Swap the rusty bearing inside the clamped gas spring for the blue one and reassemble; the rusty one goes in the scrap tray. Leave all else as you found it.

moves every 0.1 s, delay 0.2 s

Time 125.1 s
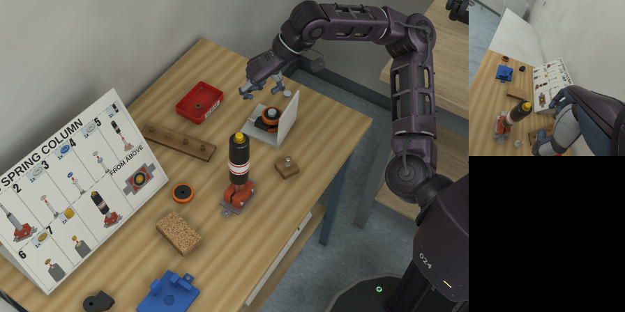C554 R514733458500600500405500470025t513513590i513566591m505536563r492533556l482533550e595714484

done
